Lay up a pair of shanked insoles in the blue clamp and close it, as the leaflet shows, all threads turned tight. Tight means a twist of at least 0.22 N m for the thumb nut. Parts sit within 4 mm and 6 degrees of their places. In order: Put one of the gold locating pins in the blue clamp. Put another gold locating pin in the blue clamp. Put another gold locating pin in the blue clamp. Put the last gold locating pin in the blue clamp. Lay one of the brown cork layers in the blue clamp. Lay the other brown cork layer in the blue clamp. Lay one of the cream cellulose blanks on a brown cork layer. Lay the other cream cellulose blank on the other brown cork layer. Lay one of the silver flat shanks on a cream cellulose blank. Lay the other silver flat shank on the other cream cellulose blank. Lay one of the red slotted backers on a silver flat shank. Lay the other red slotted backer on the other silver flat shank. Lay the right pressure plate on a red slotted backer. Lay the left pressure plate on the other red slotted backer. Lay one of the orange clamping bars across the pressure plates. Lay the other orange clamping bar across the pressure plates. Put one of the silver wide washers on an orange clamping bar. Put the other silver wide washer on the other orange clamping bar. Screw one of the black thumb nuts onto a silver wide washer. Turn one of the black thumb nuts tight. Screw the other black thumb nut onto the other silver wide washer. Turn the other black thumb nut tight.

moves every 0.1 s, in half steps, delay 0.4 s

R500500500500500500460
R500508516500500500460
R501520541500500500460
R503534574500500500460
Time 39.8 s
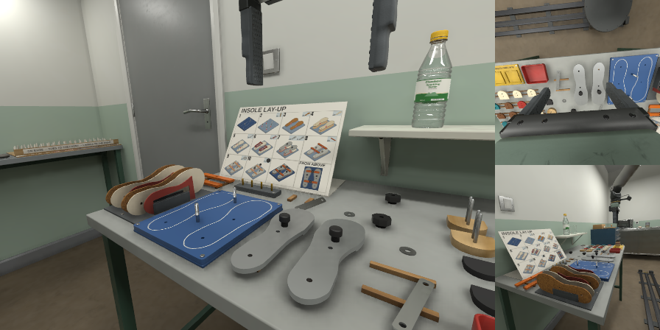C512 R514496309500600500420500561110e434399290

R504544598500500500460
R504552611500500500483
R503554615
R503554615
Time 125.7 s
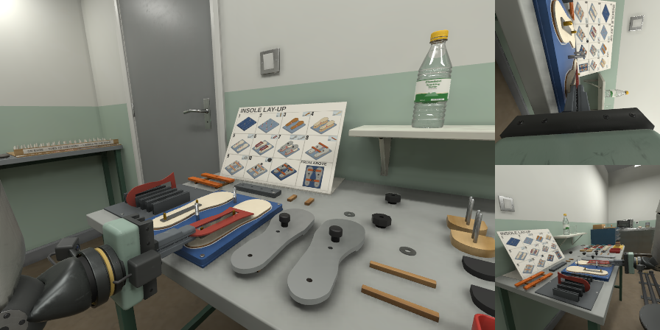C512 R474554344560508579505400506001e425460299

R500500500500500500510
hold
hold
hold
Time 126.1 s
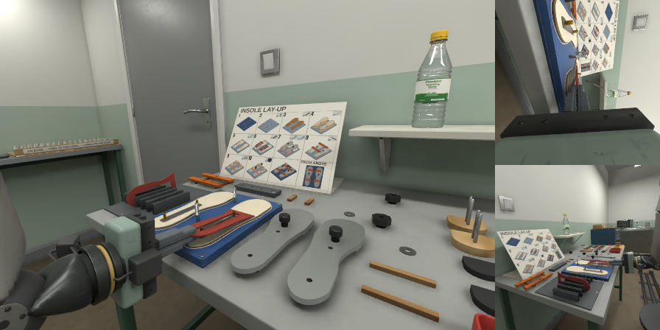C512 R474554344560510579506400508001e425459299

R498500499
R492500491
R483500479
R474500472500500503500
R464500471505500507500e487498490
R446500501519502521500
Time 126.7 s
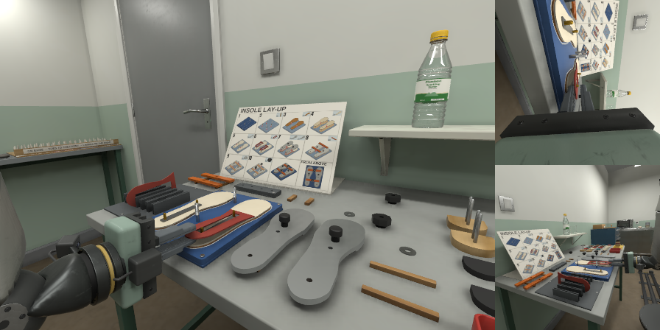C512 R474554344561510579506400508011e425459299

R430502534533502536500
R422502553539500544500
R424500557544500545500
R424500560544500545500
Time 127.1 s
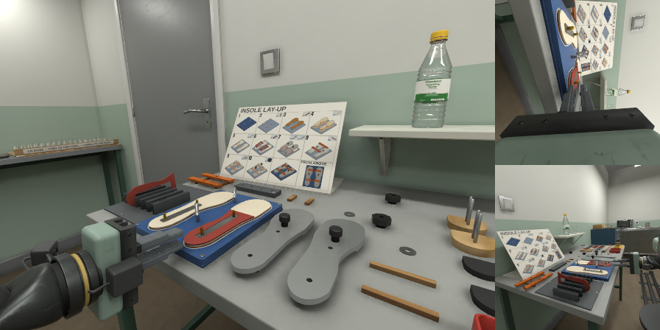C512 R468554338560510579508401506011e423458296

R426500559541500545500
R426500559541500545500
R424502557541500545500
R424502557542500546500
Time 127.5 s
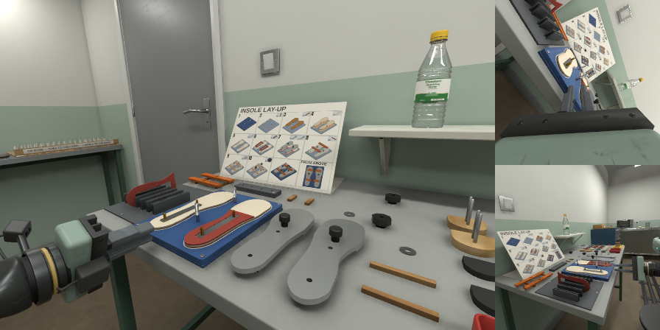C512 R452554348559505581538410479011e421461296

R426500559544500545500e493546505
R426500559542498543500e493552505
R430500559539498544500e492556504
R451500568536500539500
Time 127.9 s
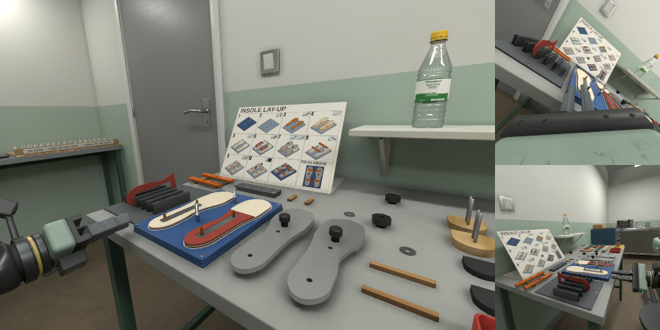C512 R435554361558500581564439454011e418467296

R480502574528500530500
R511504567514498514500
R529502556505498504500
R535500546
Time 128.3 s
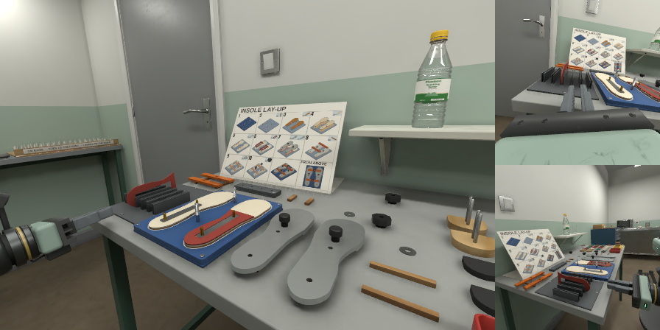C512 R419554374560494580578481440011e417478297

R527498534
R515498517
hold
R500500500
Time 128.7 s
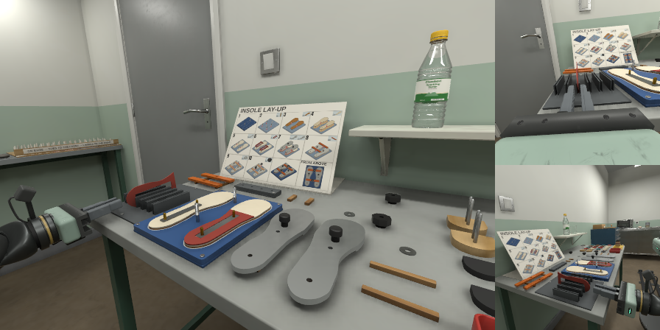C512 R420555388561492579579501439011e419487300

hold
R500500500500500500489
hold
hold
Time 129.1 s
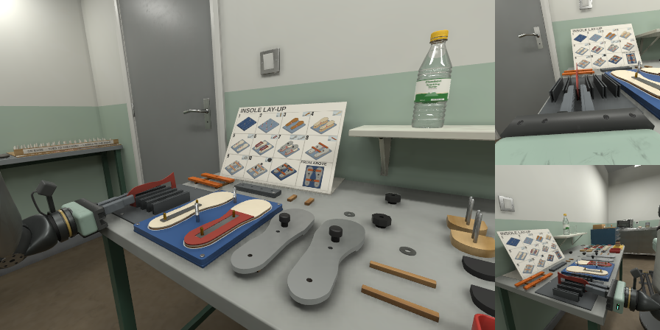C512 R423554392561492579579500439011e422488302

hold
R500496500
R500478500
R500456500
R500430500e507432498
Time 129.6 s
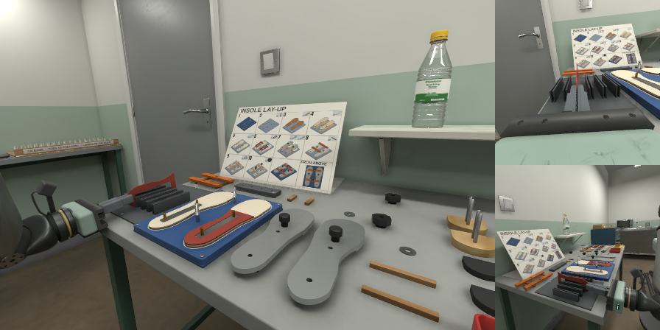C512 R423554392561492579579500439001e422488302

R501414498e512418497
R508406493505500509500
R515412484514498518500
R526444470524498531500
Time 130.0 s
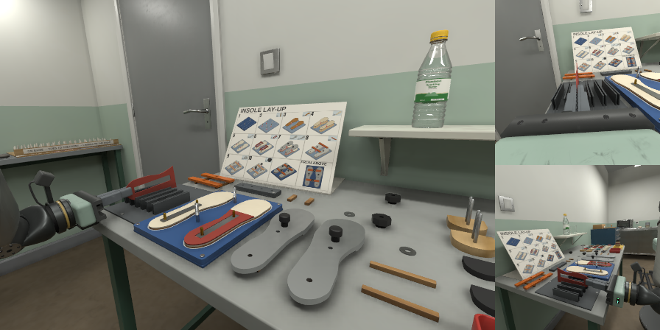C512 R423548392560492579580500439001e422483302

R535482462531500545500
R539502457536500551500
R539504457537498553500
R538506456537498550500e525474504
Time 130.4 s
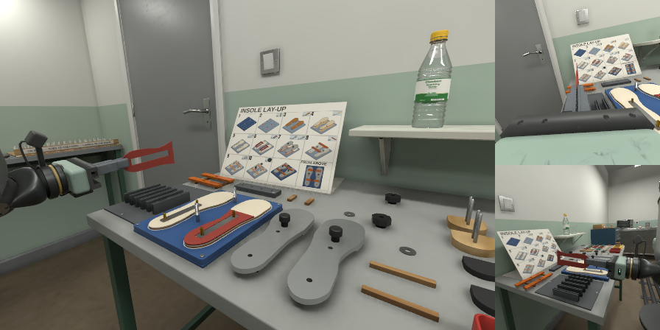C512 R425529390560493580580513441001e424464300

R539506457537500550500
R539506457536500551500
R538506456536498551500
R539508457536498551500
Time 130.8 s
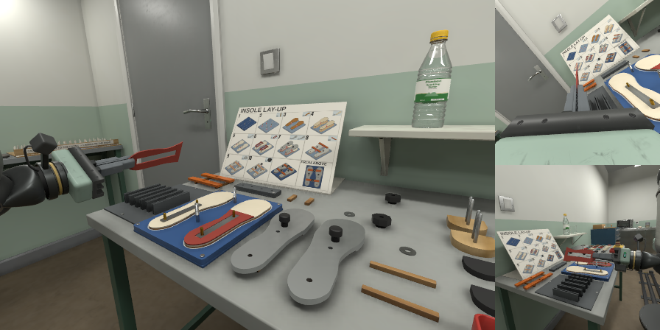C512 R434528380561495579567556451001e428454299

R540512455536498551500
R539526457536498551500
R535544459534500547500
R525566471524500534500
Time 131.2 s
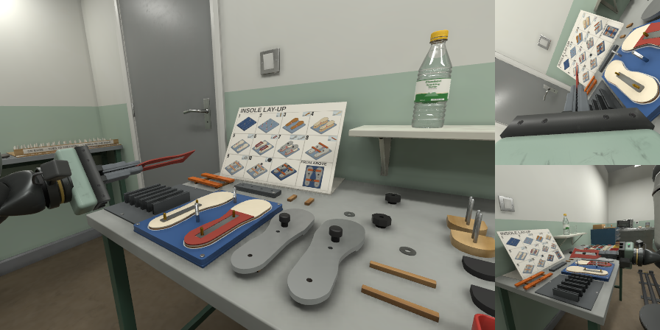C512 R442530371561498579539588472001e434449300

R512582484514500518500
R505576494e497568526
R501560498500500503500e496556518
R502532501
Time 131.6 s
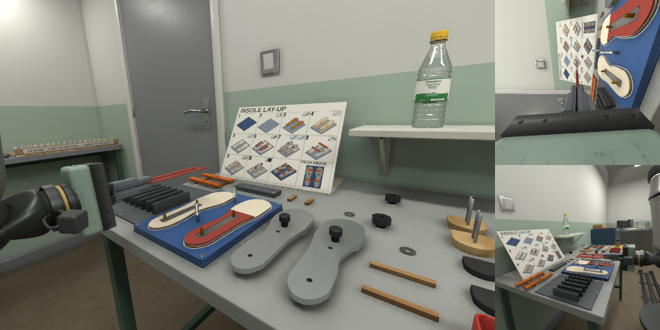C512 R451537362561500579505600496001e437449302

hold
hold
hold
R501504498500500497500
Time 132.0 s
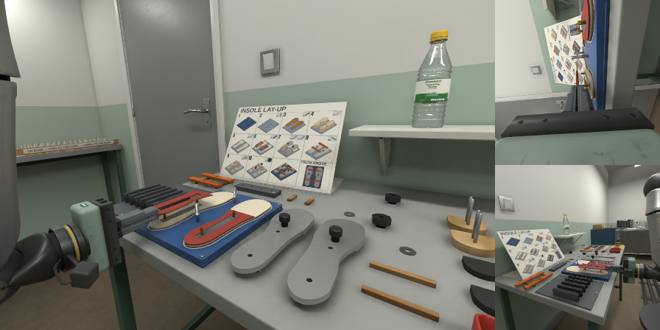C512 R452552360561500580499600500001e436463307

R504508498
R503510500497500500500
R500506500496500502500
R500504500495500503500
R500502500493500505500
